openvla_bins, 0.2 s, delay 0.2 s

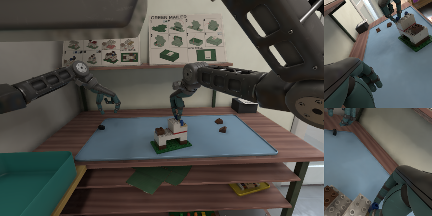R 65 32 712, 3 94 34, -43 -30 85, 4, tips 14 32 125, 16 58 126, 7 44 67, -10 41 60. L -256 14 789, 3 94 33, -93 14 -33, 43, tips 15 -18 124, 24 -76 125, 7 -76 125, -10 -40 66. Base. Camera 399, -3 -94 -34

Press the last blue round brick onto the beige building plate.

128 129 128 128 128 128 0 128 131 127 128 125 127 128 128 127 128 128 127 128 128 128 128 128 128 114 128 128 128 128 128 128 128 128 128 128 128 128 128 128 128
